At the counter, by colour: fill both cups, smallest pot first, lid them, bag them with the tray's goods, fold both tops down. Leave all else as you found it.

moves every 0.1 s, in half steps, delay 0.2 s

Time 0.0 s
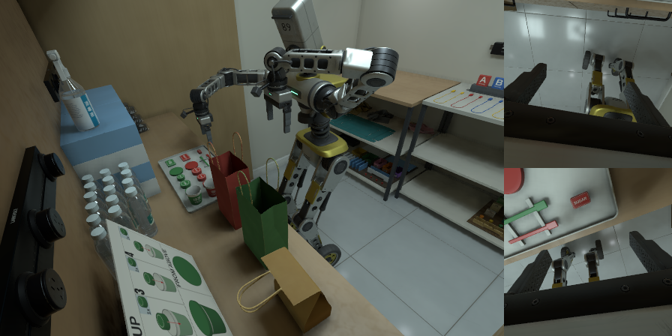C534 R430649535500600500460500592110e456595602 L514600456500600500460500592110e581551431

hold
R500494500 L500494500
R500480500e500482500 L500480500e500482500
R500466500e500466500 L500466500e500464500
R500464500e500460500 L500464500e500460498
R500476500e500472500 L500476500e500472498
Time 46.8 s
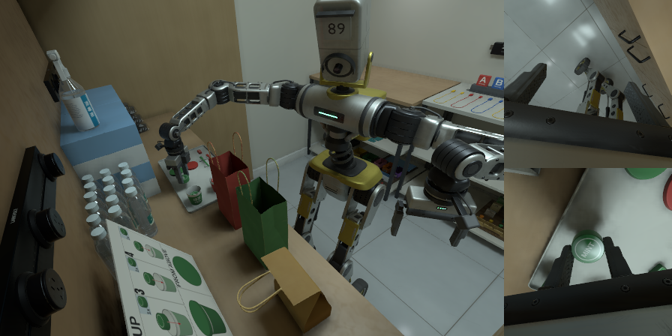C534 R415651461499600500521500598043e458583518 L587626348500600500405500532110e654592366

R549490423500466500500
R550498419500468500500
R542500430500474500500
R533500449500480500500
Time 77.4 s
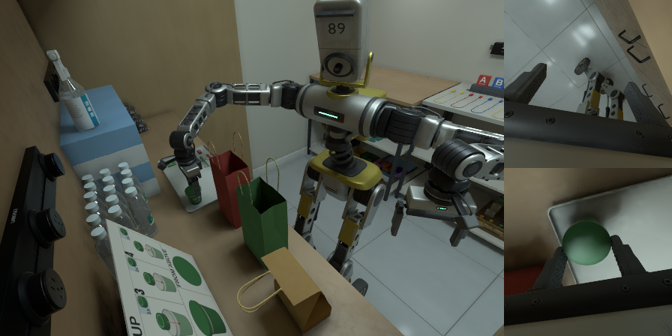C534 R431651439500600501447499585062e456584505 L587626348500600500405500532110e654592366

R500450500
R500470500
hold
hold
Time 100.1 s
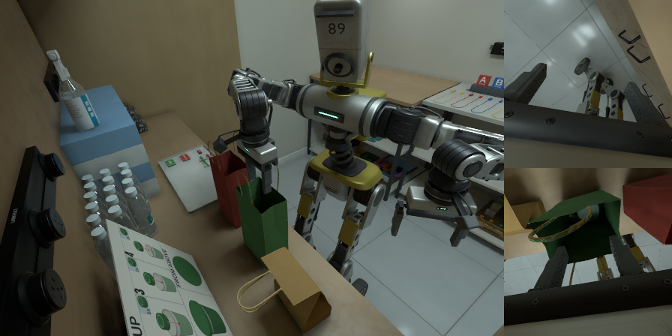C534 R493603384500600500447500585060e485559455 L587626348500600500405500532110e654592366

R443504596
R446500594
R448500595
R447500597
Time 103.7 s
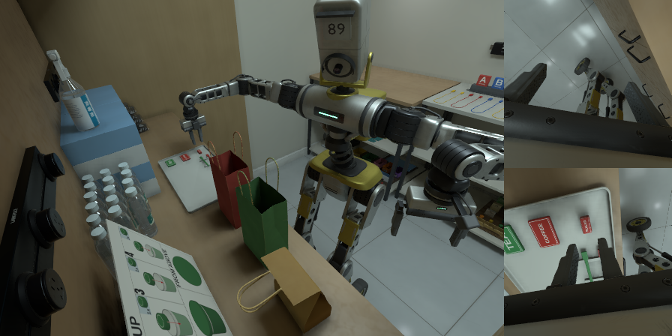C534 R419650528500600500585500553029e483596562 L587626348500600500405500532110e654592366

hold
R500520498502498498500
R500542498502496498500
R500552498
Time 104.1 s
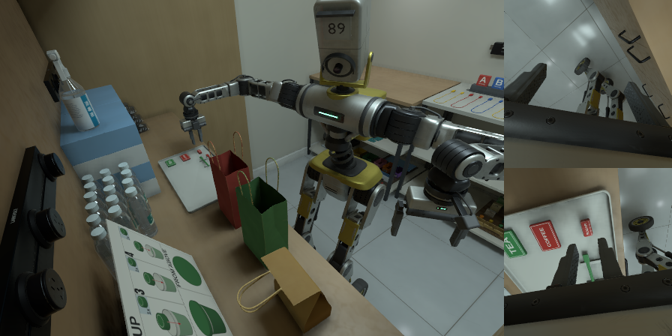C534 R419651528500600500585500553029e483595561 L587626348500600500405500532110e654592366

R500552500500498500500
R500548500
R500542500
R500524500
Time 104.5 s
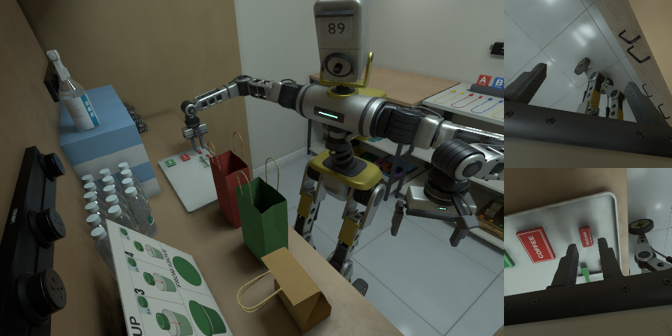C534 R419662528501600501584499554029e482595560 L587626348500600500405500532110e654592366

R500508500
hold
R500498500500500500483
hold
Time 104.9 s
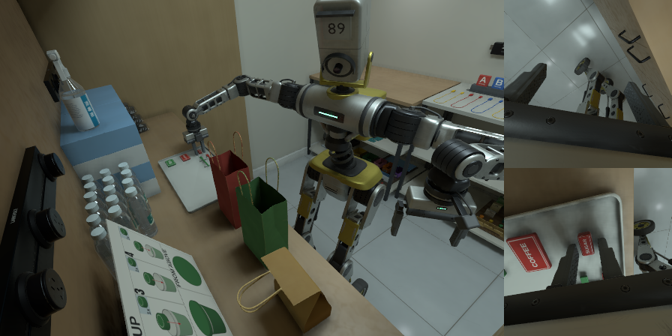C534 R419665528501600501584499554029e481595560 L587626348500600500405500532110e654592366

R500500500
hold
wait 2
R501466496
R504434490500498500500
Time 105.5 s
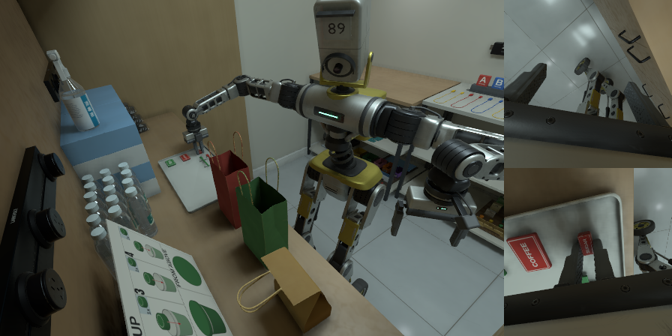C534 R419665528501600501584499554016e481595560 L587626348500600500405500532110e654592366

R510424477500488500500
R517432462500478500500
R523444445500468500500
R529452434500462500500
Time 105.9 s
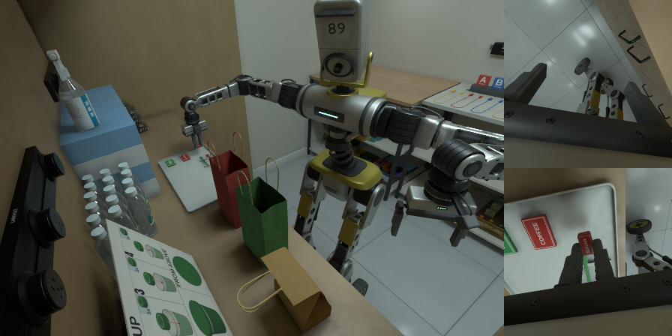C534 R421651523500600500579500561016e482595561 L587626348500600500405500532110e654592366

R532456428500460500500
R532458428500460498500
R530458428500460498500
R530458428498462498500
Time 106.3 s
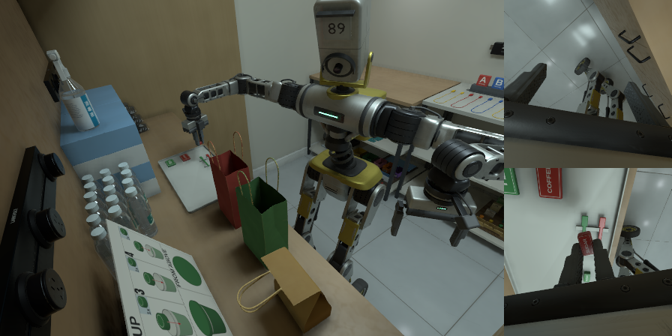C534 R428641509500600501559499581016e479592558 L587626348500600500405500532110e654592366

R532456428498462500500
R532458428500460500500
R532458428500460500500
R532458428500462498500e474466463
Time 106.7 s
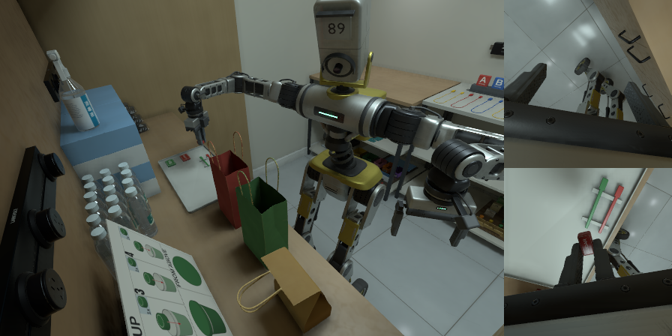C534 R434632493500600501533499594016e474588553 L587626348500600500405500532110e654592366

R532456428498462500500e474460459
R530456428498460500500
R530458428500460498500
R530458428500462498500
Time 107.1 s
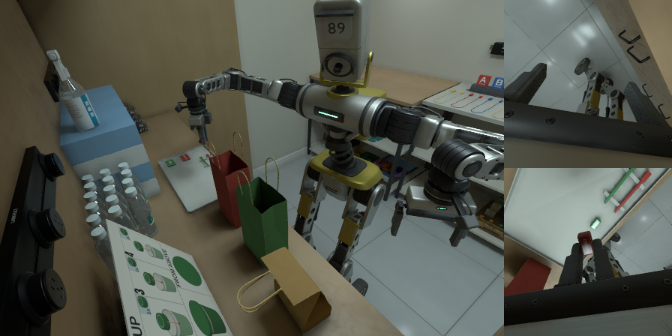C534 R441622478500600500504500600016e468581544 L587626348500600500405500532110e654591366

R532456428500462500500
R532456430498460500500
R532458430498460500500e488460441
R532460428500462500500
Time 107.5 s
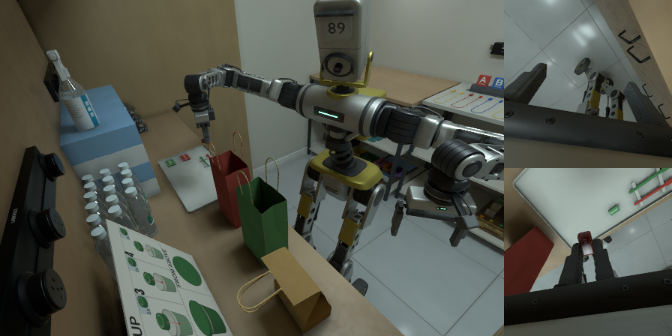C534 R448613463500600501475499597016e463573531 L587626348500600500405500532110e655591366

R535464427500464500500
R537472423498468500500
R543482416498480500500
R550488409e502470415
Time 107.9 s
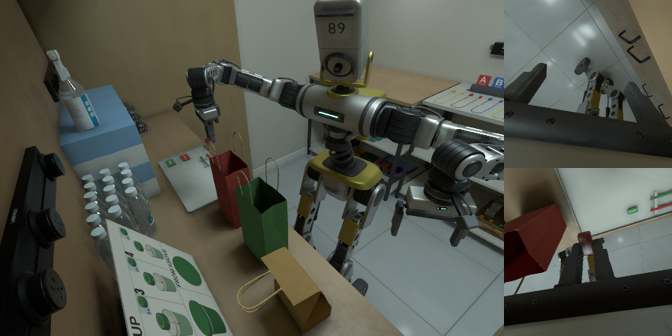C534 R456606447500600501450500587016e462566517 L587626348500600500405500532110e654592366

R556494406e509468410
R556496406
R548500419
R537500437
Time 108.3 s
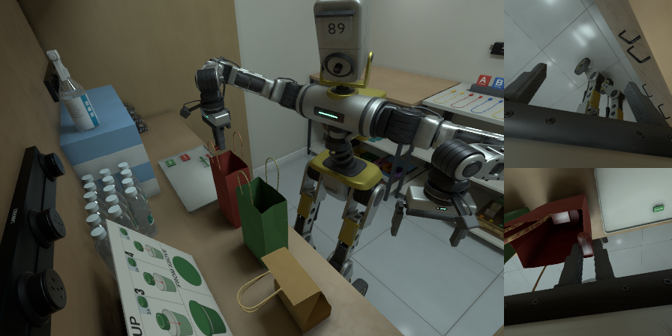C534 R467604428500600501448499585016e463560498 L587626348500600500405500532110e654592366

R522500465
hold
hold
hold
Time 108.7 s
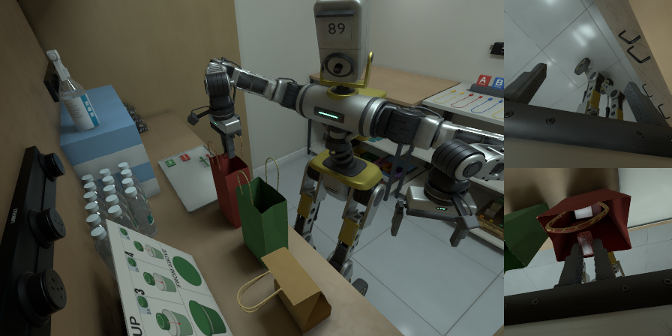C534 R473604419500600500448500585016e465559490 L587626348500600500405500532110e654592366

hold
hold
R498518502
R496536501
R496546501500502500500
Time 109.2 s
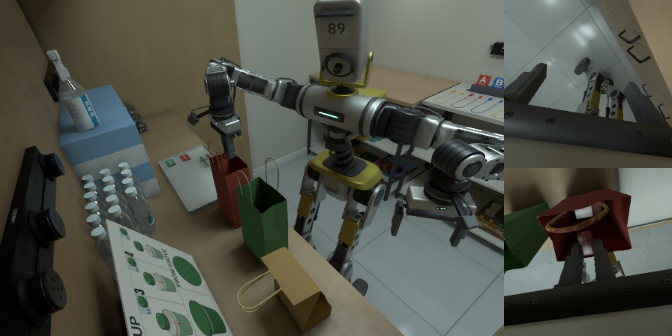C534 R473604419500600500448500585016e465559490 L587626348500600500405500532110e654592366

R498546502
R500542500
R500538500500500500511
R500522500
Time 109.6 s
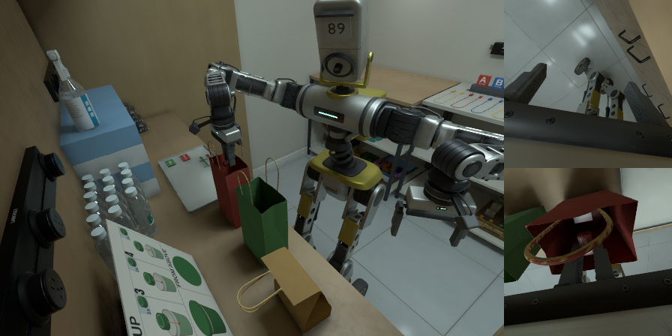C534 R472614419500600500448500586016e463564491 L587626348500600500405500532110e654592366

R500508500
R500500500
hold
hold
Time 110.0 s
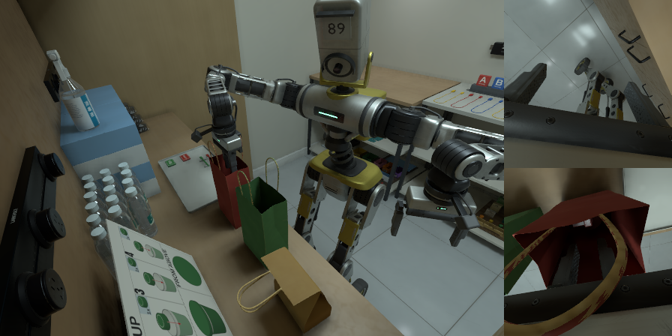C534 R472618419500600500449500586027e462565491 L587626348500600500405500532110e654592366

R500494500
R500472500e508480499
R500446500
R497432508
